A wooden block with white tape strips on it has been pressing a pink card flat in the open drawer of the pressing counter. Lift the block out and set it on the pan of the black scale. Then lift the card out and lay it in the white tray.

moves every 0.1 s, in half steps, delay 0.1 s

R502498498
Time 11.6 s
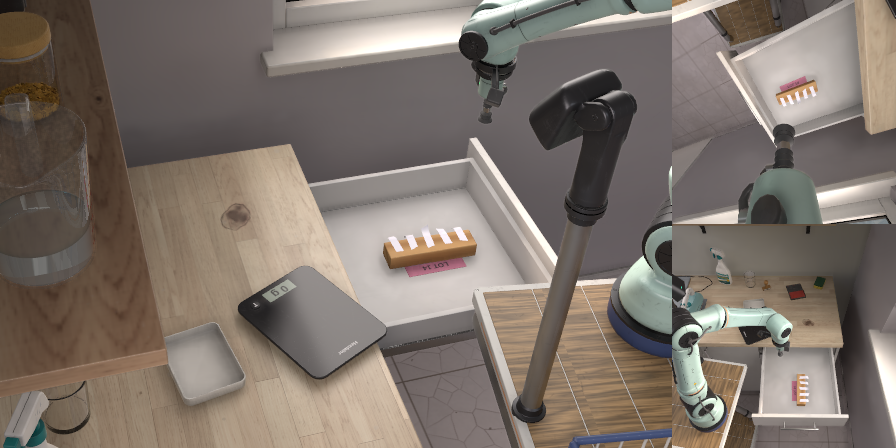C542 R574737590500600500401500486040e634641534

R498506502
R496518509
R490536521
R486554530
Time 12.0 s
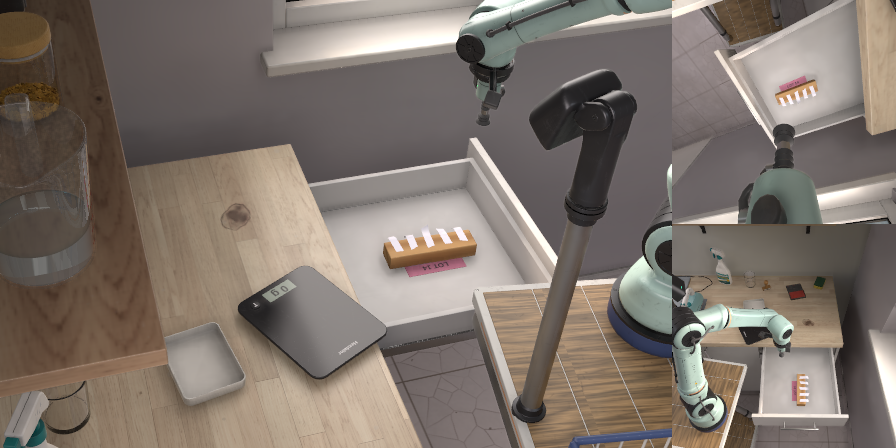C542 R573742592500600500401500486040e630642537

R484570536
R482578541
R482582541
R484584536
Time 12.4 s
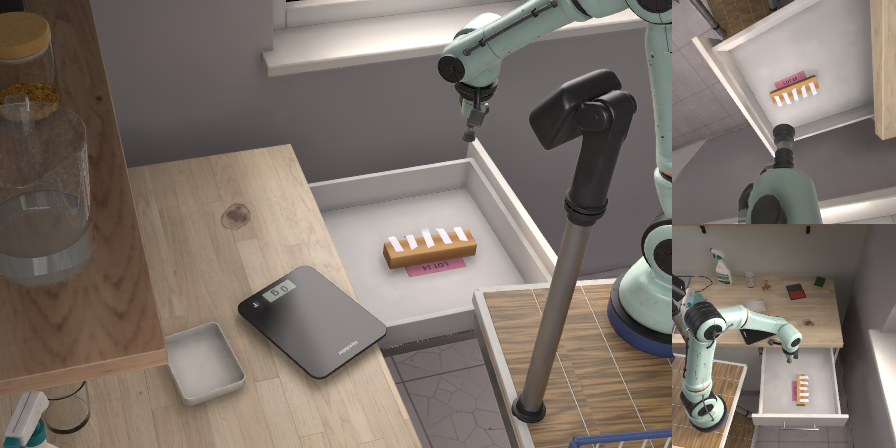C542 R569759601500600500401500486040e615647548

R485588534
R485588532
R486588530
R490590527
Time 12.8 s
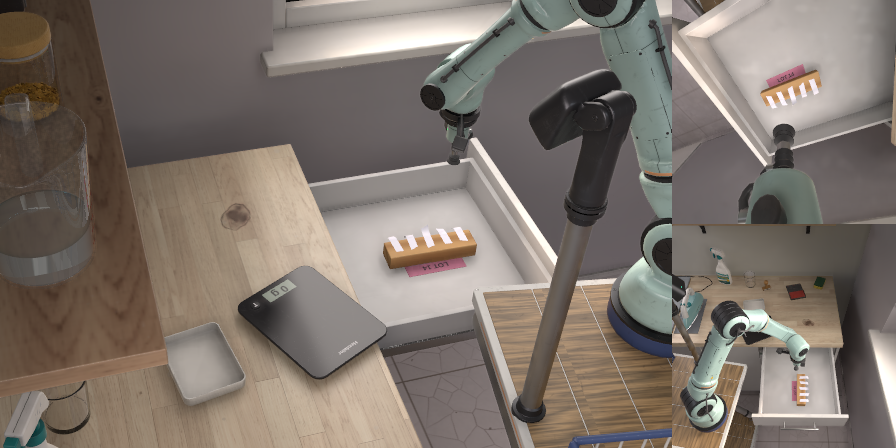C542 R565779609500600500401500486040e601658560

R491592523
R490592521
R494592518
R495594513
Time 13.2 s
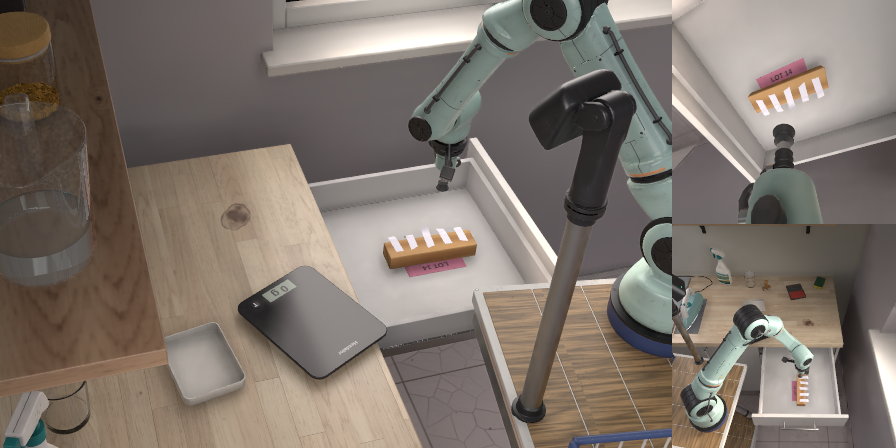C542 R563800614500600500401500486040e589671571

R496590509
R499580504
R500564500
R500544500
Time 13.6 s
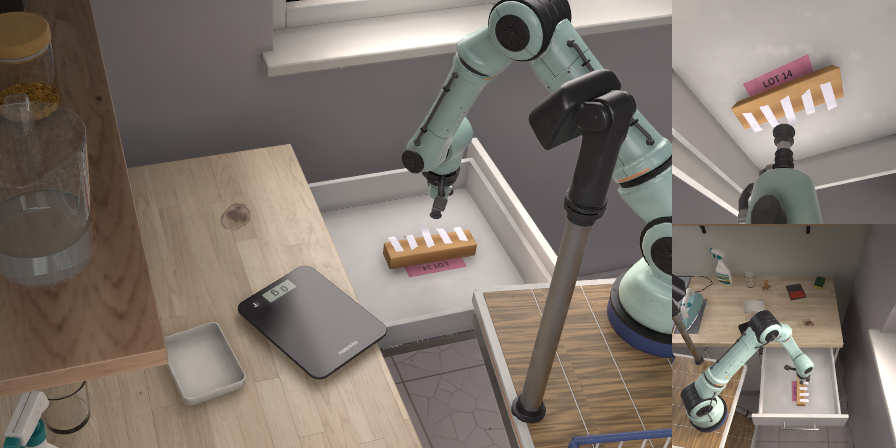C542 R563818616500600500401500486040e581685579

R502524498
R502508498
hold
hold
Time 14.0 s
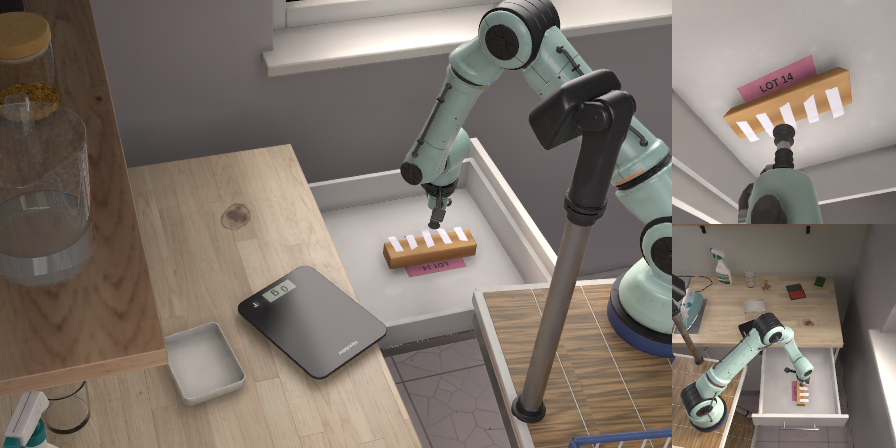C542 R563822616500600500401500486040e580687580

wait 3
R502494498
hold
hold
R502502498
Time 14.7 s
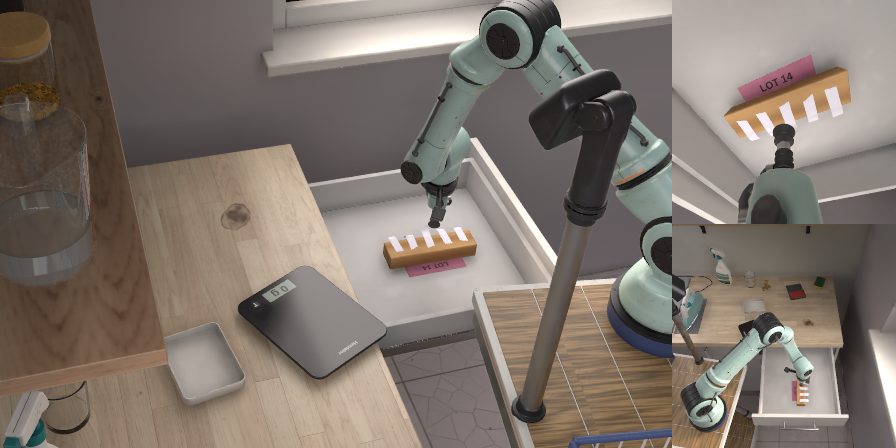C542 R563821616500600500401500486040e580687580

R502514498
R502528498
R500542500
R500550500500500500460
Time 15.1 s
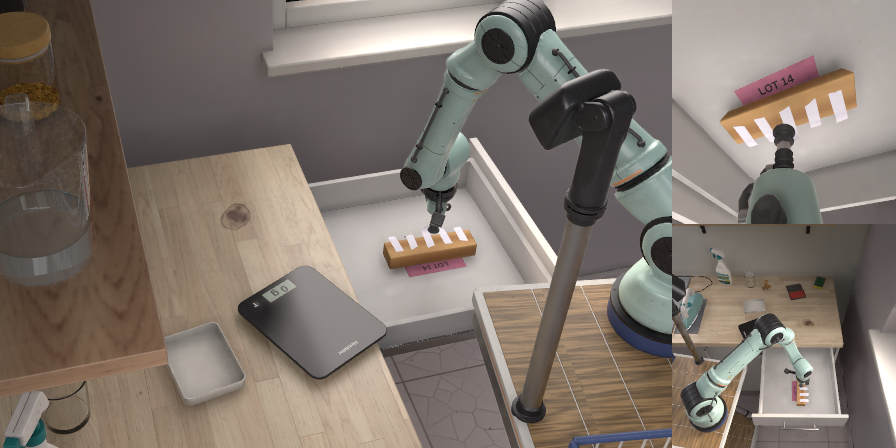C542 R563828616500600500401500486040e578692582

R500540498
R500524498
R500518500
R502516500
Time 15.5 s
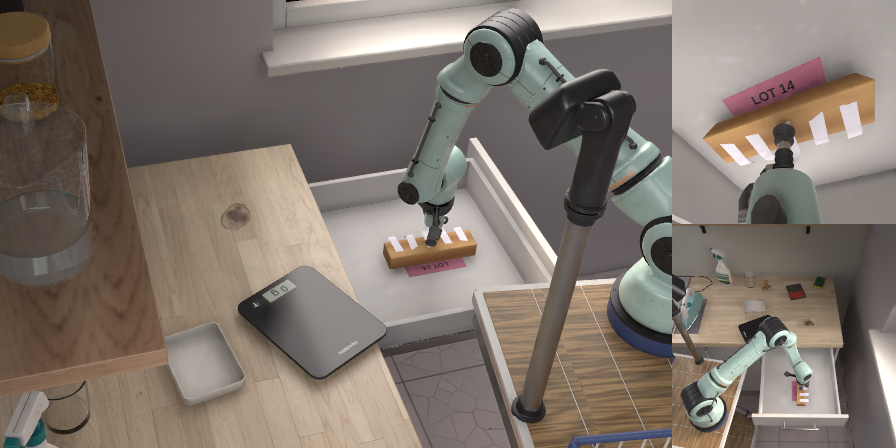C542 R562835616500600500401500486000e575698584

R502510498
hold
hold
R502498498
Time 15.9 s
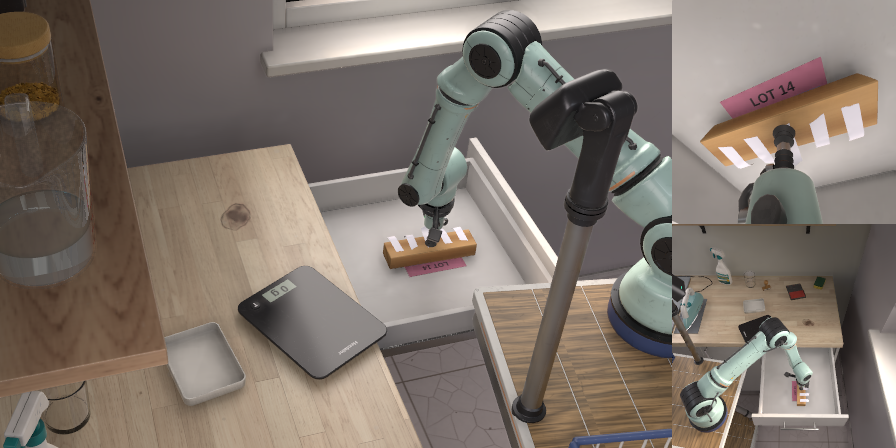C542 R562835616500600500401500486000e575698584

R502484498
R502460498
R502436500
R500414500
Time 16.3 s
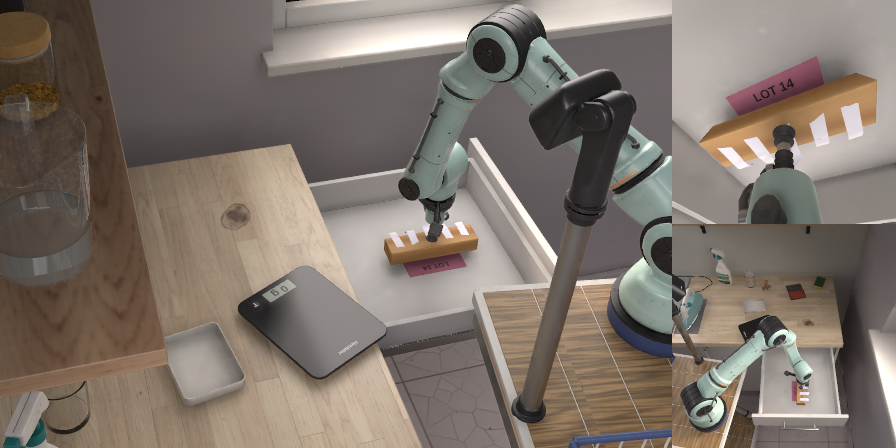C542 R562828616500600500401500486000e578692581

R500400500
R500394498
R502394498
R502400500
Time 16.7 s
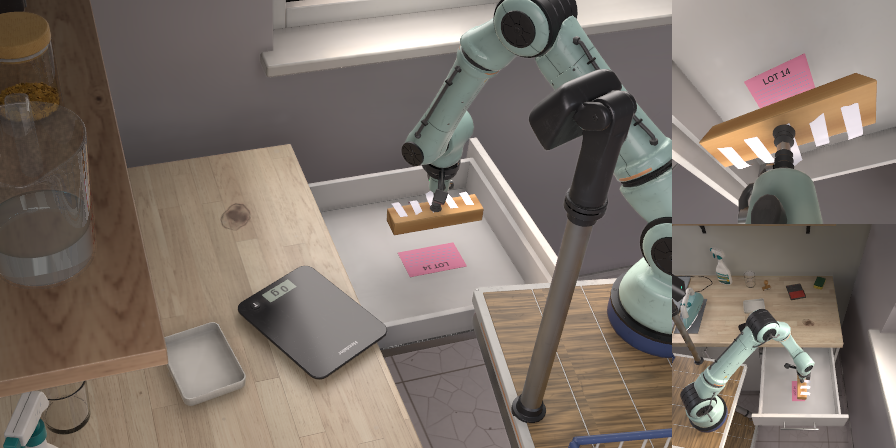C542 R562805616500600500401500486000e587675574

R500410500
R500432498
R502454498
R502476500
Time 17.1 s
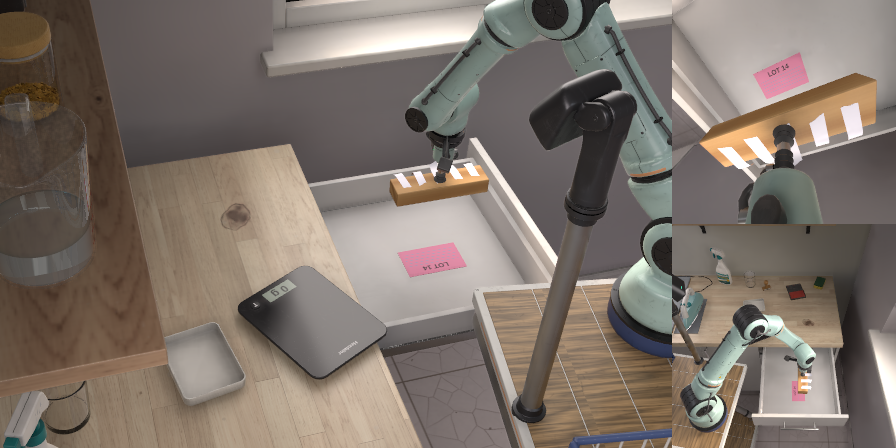C542 R562790616500600500401500486000e594666568

hold
hold
R500496498
R499496496
R493490485
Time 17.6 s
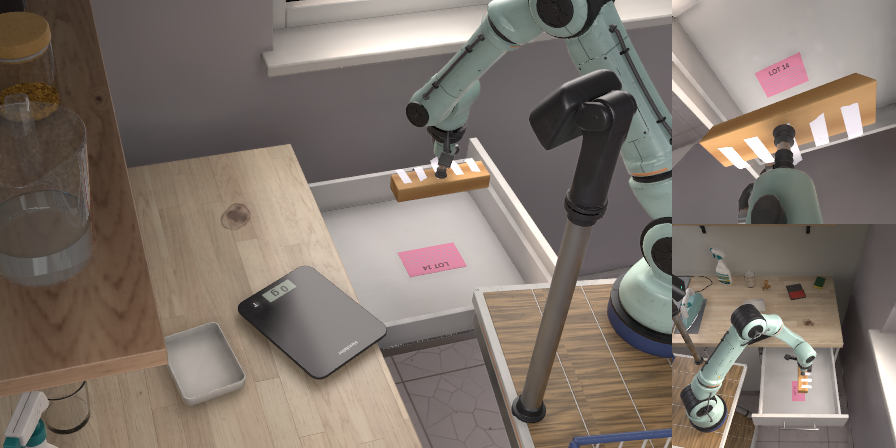C542 R562789616500600500401500486000e594665568

R484482473
R471474453
R461470435
R452470423
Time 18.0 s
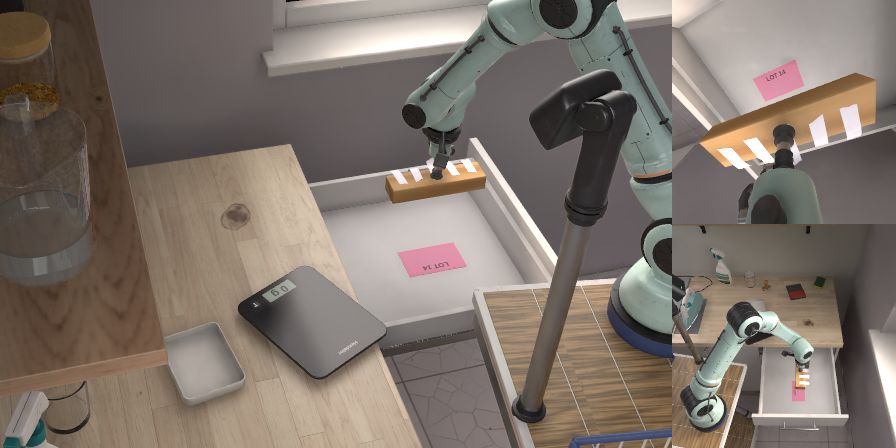C542 R558785608500600500401500486000e593662560

R448472415
R448476411
R448482411
R446488412
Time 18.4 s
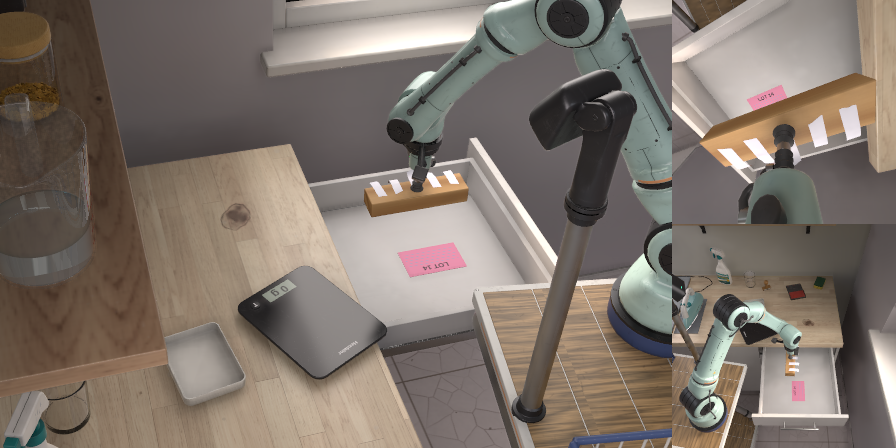C542 R546780589500600500401500486000e591659547

R445492410
R447494409
R448496411
R446498412
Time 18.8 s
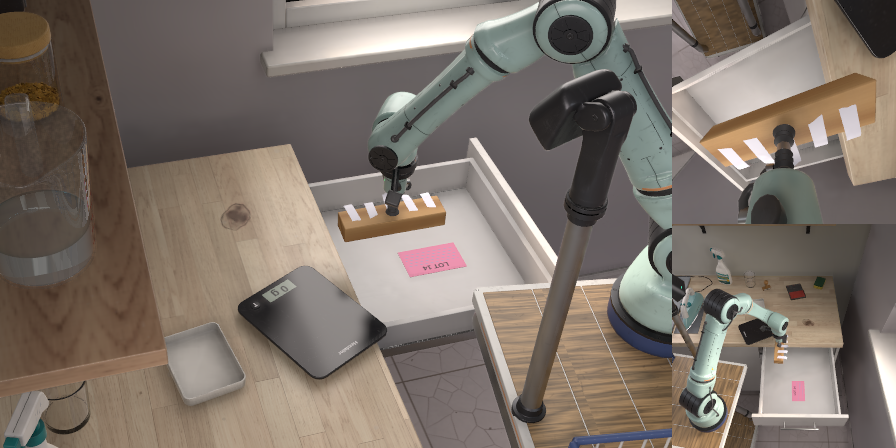C542 R534779570500600500401500486000e588660537

R445498410
R446498412
R446498412
R447500409
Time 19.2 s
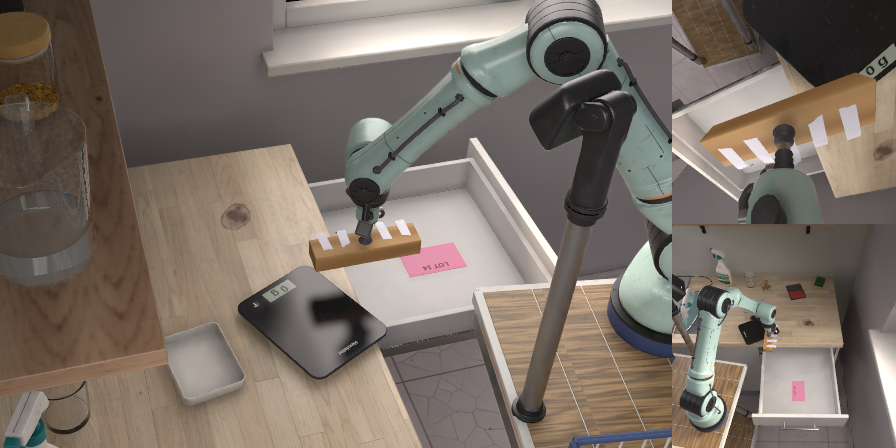C542 R521779550500600500401500486000e583663527

R448502411
R449506419
R455510428
R470514447
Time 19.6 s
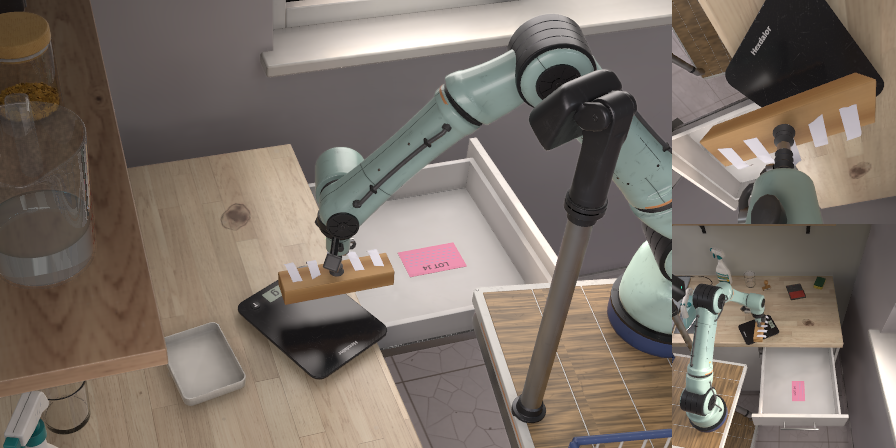C542 R510780532500600500401500486000e577668518

R482516467
R493510485
hold
R502498500
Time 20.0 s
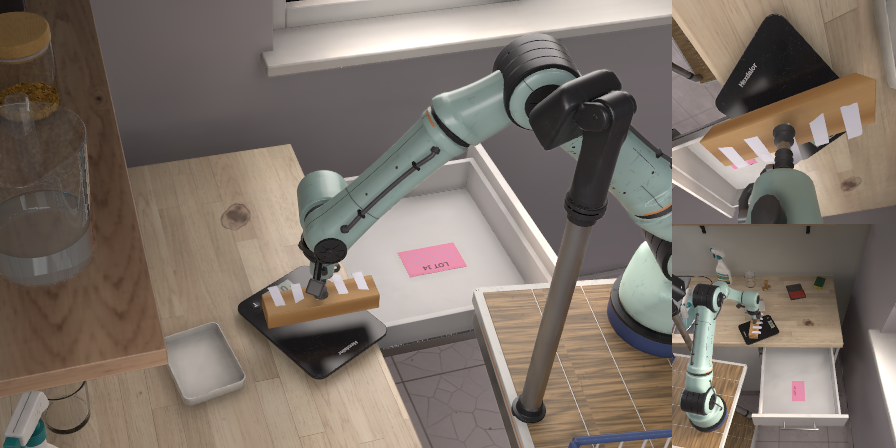C542 R506783525500600500401500486000e575670516

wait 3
R500498500
R500498502
hold
hold
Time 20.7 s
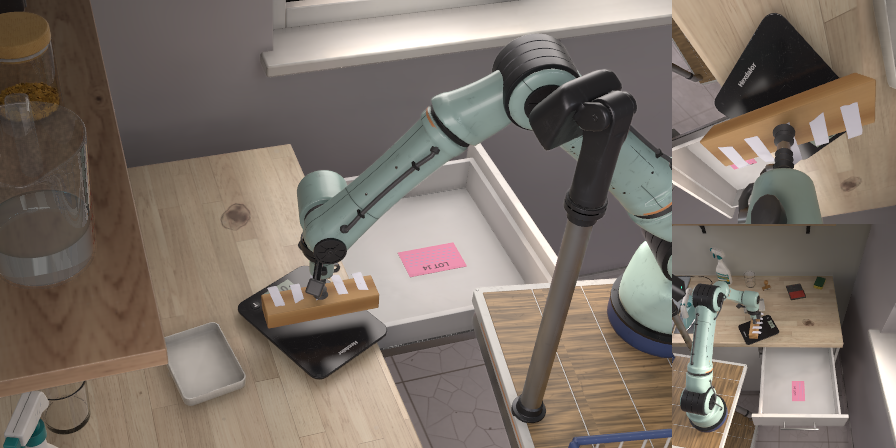C542 R506783526500600500401500486000e575670516

hold
R500510498
R499522496
R499530496
R500532498
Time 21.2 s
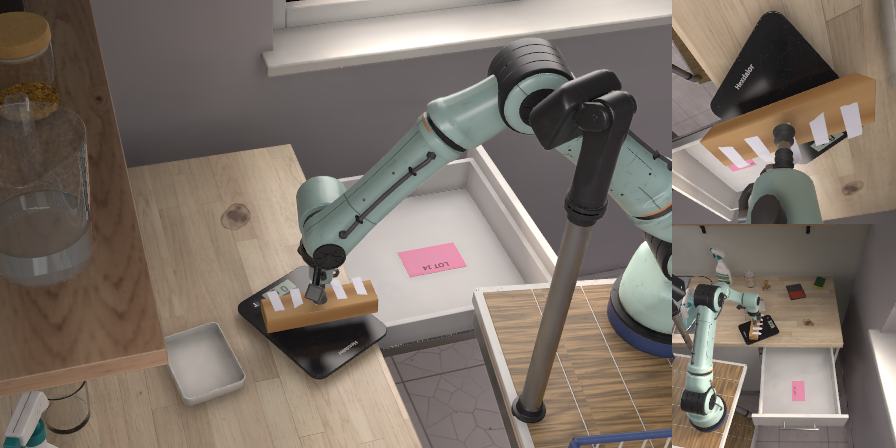C542 R506788525500600500401500486000e572673516

R500526498
R500518498
R500514498
R502514500500500500530
